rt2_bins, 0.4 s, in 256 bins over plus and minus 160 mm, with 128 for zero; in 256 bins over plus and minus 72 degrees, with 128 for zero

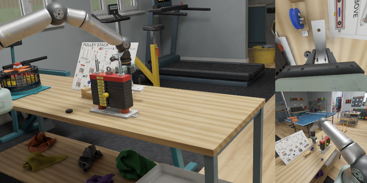R 673 -242 846, 0 0 -100, 100 2 0, 36. Base. Camera -536 -1310 1294, 74 61 -28, 61 -78 -9

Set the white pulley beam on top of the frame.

0 118 125 197 128 128 128 196 128 128 128
